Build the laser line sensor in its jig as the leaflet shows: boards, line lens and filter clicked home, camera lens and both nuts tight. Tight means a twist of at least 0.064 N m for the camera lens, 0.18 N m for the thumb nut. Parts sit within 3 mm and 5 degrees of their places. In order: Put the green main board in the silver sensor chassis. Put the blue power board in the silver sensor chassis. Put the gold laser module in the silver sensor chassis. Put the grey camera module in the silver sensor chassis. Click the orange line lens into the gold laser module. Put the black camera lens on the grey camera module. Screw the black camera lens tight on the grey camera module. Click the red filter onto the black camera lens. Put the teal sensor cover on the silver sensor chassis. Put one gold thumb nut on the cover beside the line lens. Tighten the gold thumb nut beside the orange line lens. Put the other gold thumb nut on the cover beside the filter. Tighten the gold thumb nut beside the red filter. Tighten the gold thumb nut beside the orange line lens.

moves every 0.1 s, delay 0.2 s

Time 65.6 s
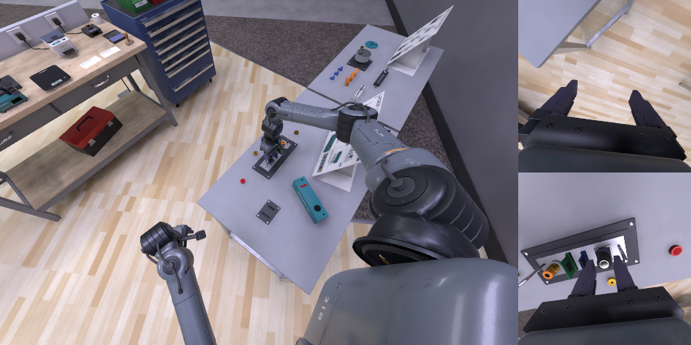C561 R512707385500600500441500419034e567606348 L436689276503600503506503400094e479645196

R500500500500447500500
R500499500500447500500
R500499500500447500500
R500500500500447500500
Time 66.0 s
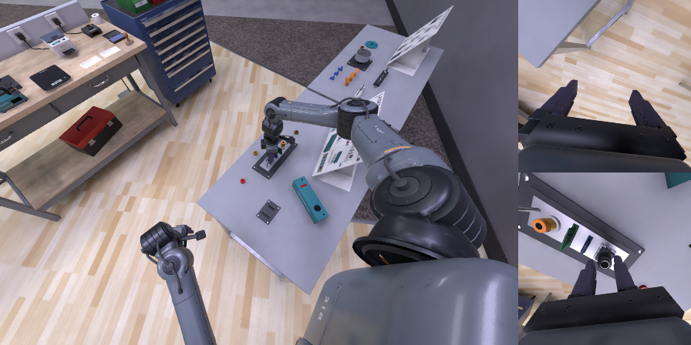C561 R512707385500600500519500402034e566603349 L436689276503600503506503400094e479645196

R499500500500447500500
R500500500500447500500
R500500500500447500500
R500500500500447500500
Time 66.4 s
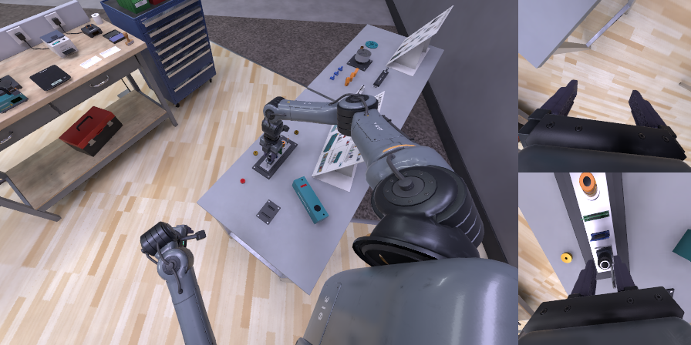C561 R512706385500600500585500447034e565600351 L436689276503600503506503400094e479645196

R500501500500447500500e496491504
R501505500500447500500
R500509501500454501485
R500507500500494500500
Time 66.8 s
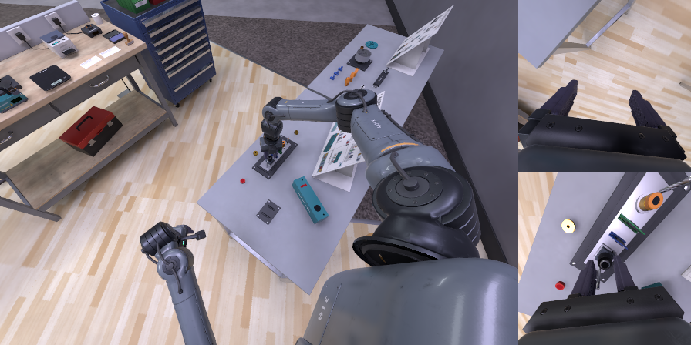C561 R512707385500600500597500526034e564597352 L436689276503600503506503400094e479645196

R500502500500536500500
R500500500500554500500
R500501500500557500500
R500501500500557500500
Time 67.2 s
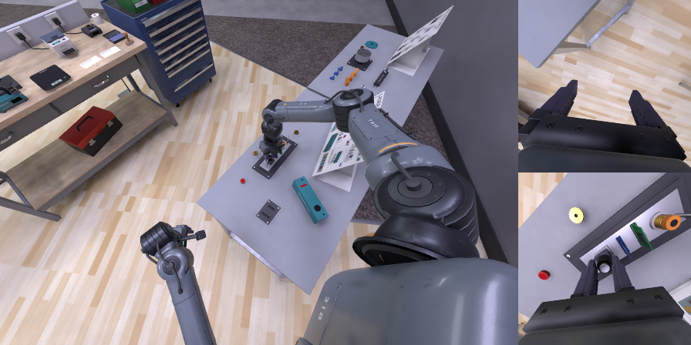C561 R512709385500600500593500536026e563598352 L436689276503600503506503400094e479645196

R500501500500557500500
R500501500500557500490
R500501499500557500500
R499500499500557500500
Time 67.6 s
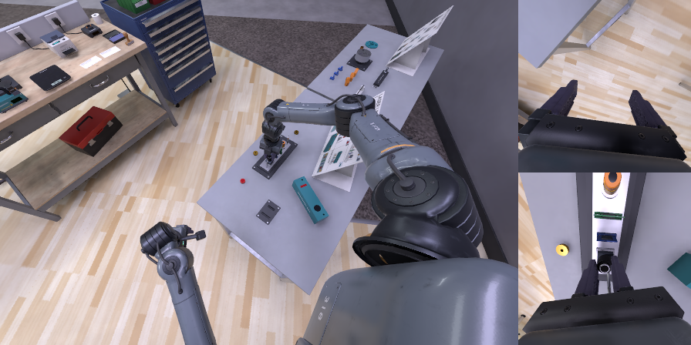C561 R512709385500600500587500451026e564601350 L436689276503600503506503400094e479645196

R499500500500557500500
R499501500500558500500
R499501500500558500500
R499501500500557500500
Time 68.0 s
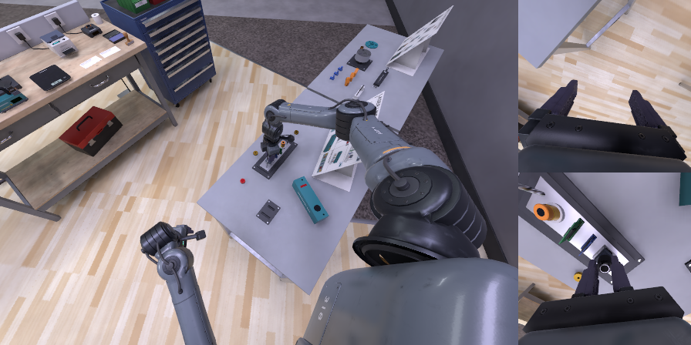C561 R512709385500600500519500402026e566605349 L436689276503600503506503400094e479645196

R499501500500557501500
R499501500500557501500e501506497
R499501500500557501500
R499501501500557500500
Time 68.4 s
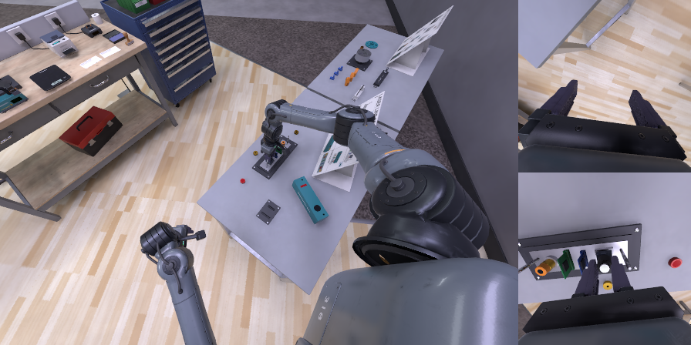C561 R512709385501600500436501423026e566609346 L436689276503600503506503400094e479645196

R499501501500557500510
R499501501501557500507
R499501501501553500500
R500500501500533501500
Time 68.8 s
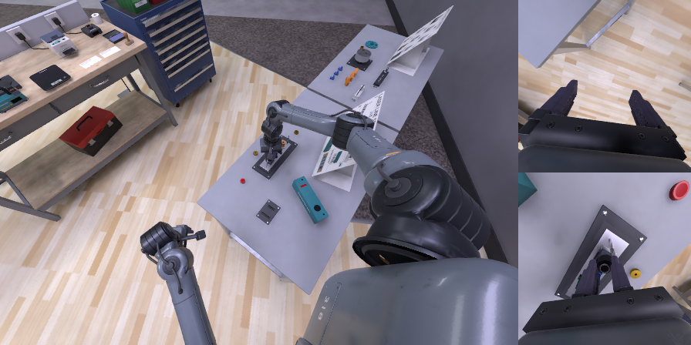C561 R512709385501600500400501500026e566612345 L436689276503600503506503400094e479645196

R500500501500511501500
hold
hold
hold
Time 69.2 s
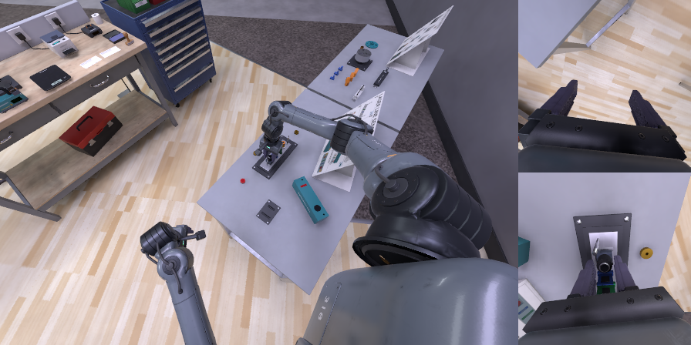C561 R512709385500600500413500550033e566614343 L436689276503600503506503400094e479645196

hold
R500495499500484500500
R500490499501466500500
R500492500501455500500
R500498500500449500500
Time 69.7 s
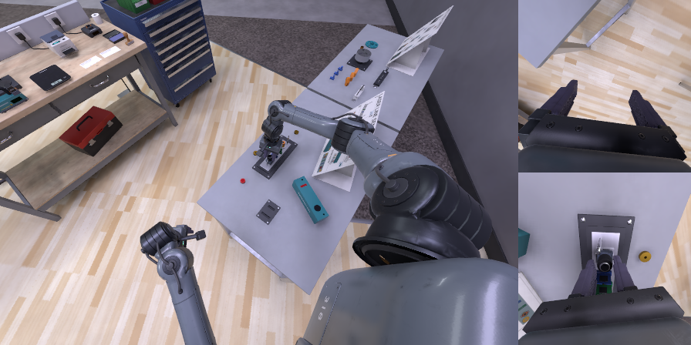C561 R512708385500600500406500534033e566614343 L436689276503600503506503400094e479645196

R499500500499447500500
R500500501500447500500
R500500501500447500500
R500500500500447500500
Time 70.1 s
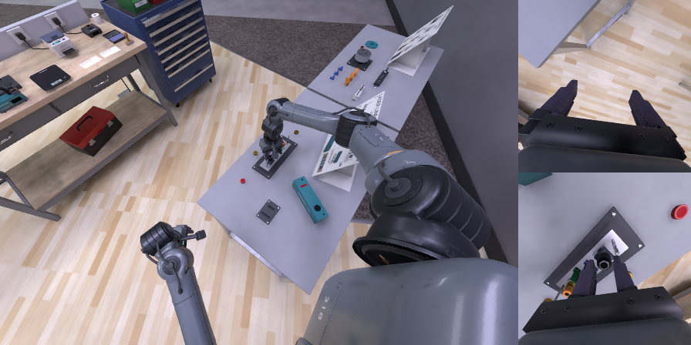C561 R512707385500600500409500458033e567610346 L436689276503600503506503400094e479645196

R499500500500447500500
R501500499500447500500
R500499500500447500500
R500500500500447500500e497490505
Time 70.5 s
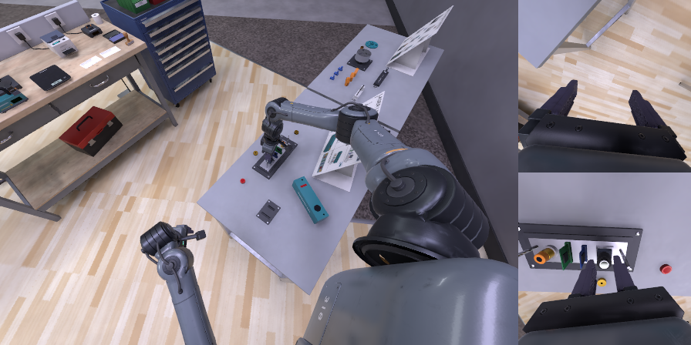C561 R512707385500600500468500405033e567607347 L436689276503600503506503400094e479645196

R500500500500447500500
R500500500500447500500
R500500500500447500500
R500500500500447500500
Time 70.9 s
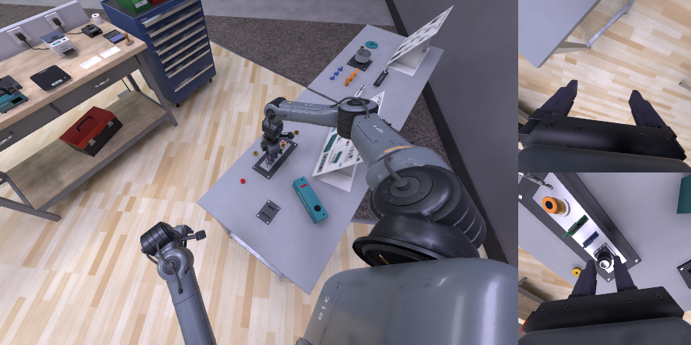C561 R512707385500600500548500412033e566603349 L436690276503600503506503400094e479645196

R500500500500447500500
R500500500500446500500
R500500500500447500500
R500500500500447500500
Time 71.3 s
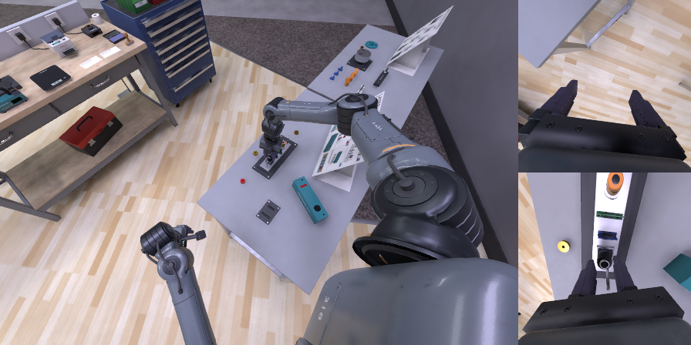C561 R512707385500600500597500475033e565600351 L436690276503600503506503400094e479645196

R500505500500447500500
R501509500500454500486
R500507500500494500500
R500502500500536500500
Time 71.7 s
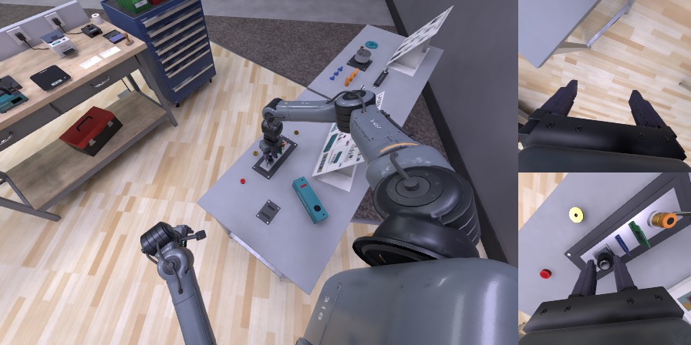C561 R512708385500600500585500552033e564598352 L436690276503600503506503400094e479645196

R500501500500554500500
R500500500500557500500
R500500500500557500500
R500500500500557500500
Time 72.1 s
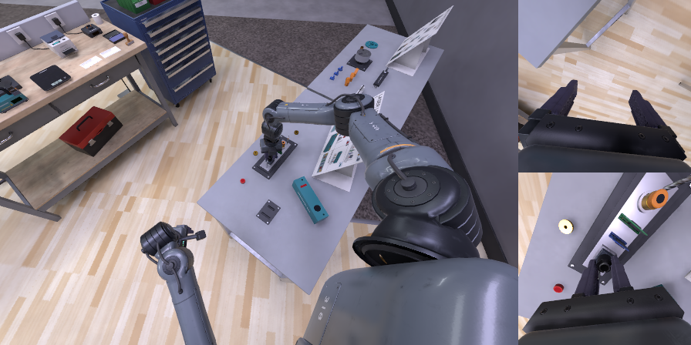C561 R512709385500600500600500504026e564600351 L436690276503600503506503400094e479645196

R500500500500557500490
R500500500500557500500
R500500500500558500500e501505498
R500500500500558500500
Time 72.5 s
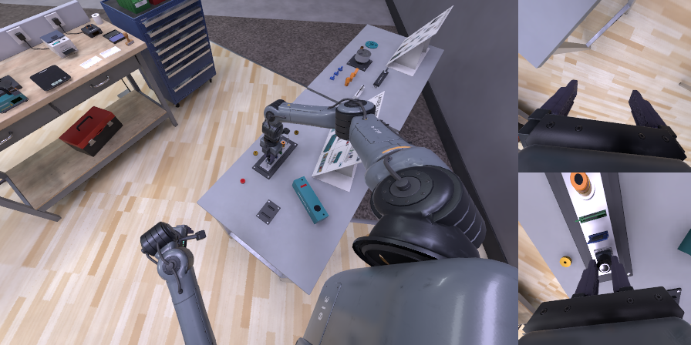C561 R512709385500600500567500426025e565604349 L436689276503600503506503400094e479645196

R500500500500557500500
R500500500499557500500
R500500500499557500500
R500500500500557500500
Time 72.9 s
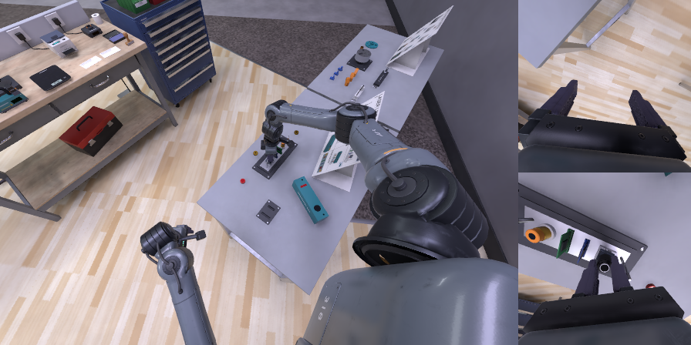C561 R512709385500600501485500401025e566606348 L436689276503600503506503400094e479645196

R500500500500557500500
R500500500500557500500
R499500500500557500500
R499500500500557500510
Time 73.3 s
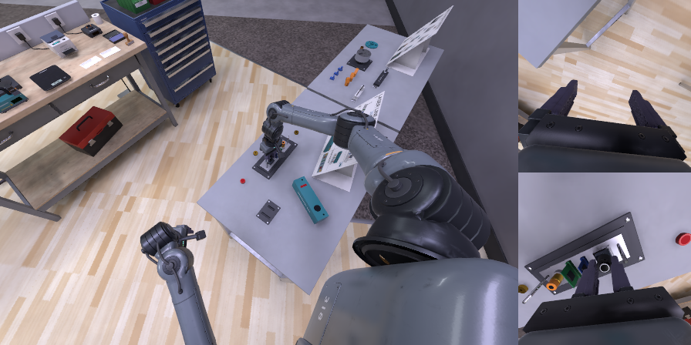C561 R512709385500600500415500448025e566610345 L436689276503600503506503400094e479645196

R500500500500557500508
R500500500500553500500
R499501500500533500500
R500500500500511500500
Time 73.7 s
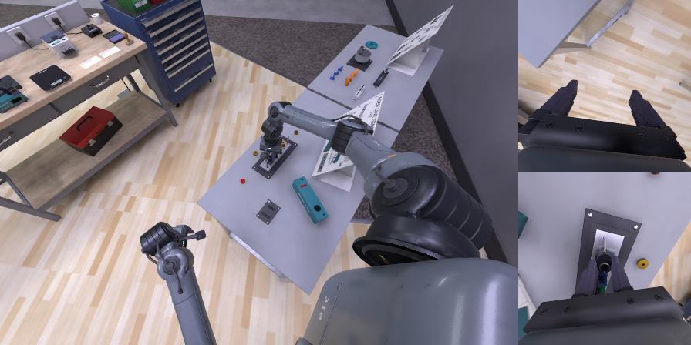C561 R512709385501600500405500532028e566615343 L436689276503600503506503400094e479645196

hold
hold
hold
hold
R500495500500484501500
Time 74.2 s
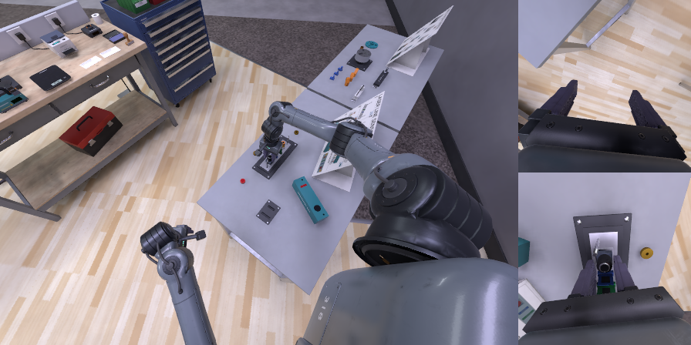C561 R512709385500600500413500550033e566616342 L436689276503600503506503400094e479645196

R500491500500466501500
R500493501500455500500
R499497500500449500500e500488508
R499499500500446500500
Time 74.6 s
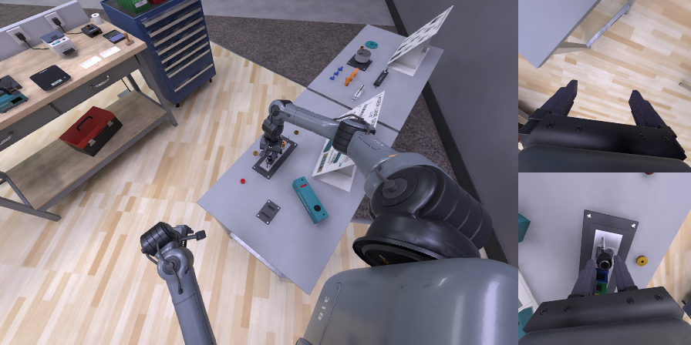C561 R512707385500600500402500517033e567614343 L436689276503600503506503400094e479645196

R501500500500445500500
R501500500500446500500
R500500500500446500500
R500500500500446500500
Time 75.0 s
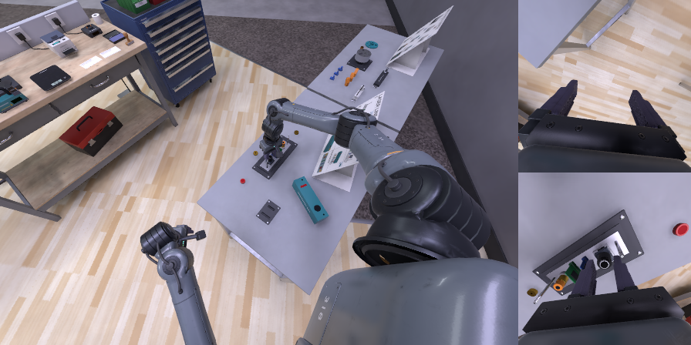C561 R512707385500600500421500439033e567610346 L436689276503600503506503400094e479645196

R499500500500445500500
R500500500500446500500
R500499500500446500500
R500500500500445500500
